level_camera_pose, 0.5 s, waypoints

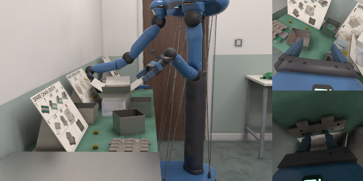R -373 487 2166, -1 93 -36, 100 0 -3, 48. L 29 246 1624, -77 57 -28, -34 0 94, 94. Base. Camera 512, 0 19 98, 100 1 0
R407622792499593464600500497048 L507561656423557472466500594094 B500500500

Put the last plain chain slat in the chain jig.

R407623792498593464600500497048
